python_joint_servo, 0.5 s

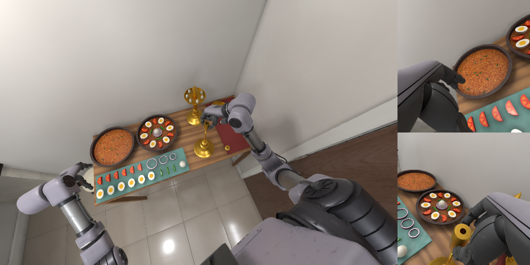R joints 5 23 131 41 -93 21, 446 -246 1162, -8 33 -94, 98 18 -2, 10, tips 14 28 124, 22 63 125, 5 45 63, -12 43 55, -28 40 51. L joints 23 17 89 22 -79 -6, 583 362 1063, -7 -3 -100, -99 11 7, 96, tips 15 12 123, 26 -105 124, 5 -106 125, -16 -106 122, -40 -102 103. Torso joints 653. Base. Camera 210 -34 1744, 35 -24 -91, -57 -82 0
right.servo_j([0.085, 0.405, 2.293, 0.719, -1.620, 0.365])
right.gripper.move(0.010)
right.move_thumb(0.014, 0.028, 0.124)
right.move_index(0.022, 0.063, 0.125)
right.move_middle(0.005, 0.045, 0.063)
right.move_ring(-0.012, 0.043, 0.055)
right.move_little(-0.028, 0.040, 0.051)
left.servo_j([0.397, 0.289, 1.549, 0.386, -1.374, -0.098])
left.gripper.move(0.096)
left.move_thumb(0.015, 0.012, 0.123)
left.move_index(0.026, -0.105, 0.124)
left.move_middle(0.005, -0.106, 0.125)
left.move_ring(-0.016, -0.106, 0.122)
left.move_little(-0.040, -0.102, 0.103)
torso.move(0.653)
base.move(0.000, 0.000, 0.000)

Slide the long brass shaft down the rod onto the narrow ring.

right.servo_j([0.073, 0.385, 2.279, 0.700, -1.610, 0.340])
right.gripper.move(0.000)
right.move_thumb(0.020, 0.052, 0.115)
right.move_index(0.020, 0.040, 0.115)
right.move_middle(0.005, 0.044, 0.064)
right.move_ring(-0.012, 0.042, 0.056)
right.move_little(-0.028, 0.041, 0.051)
left.servo_j([0.398, 0.289, 1.548, 0.386, -1.373, -0.098])
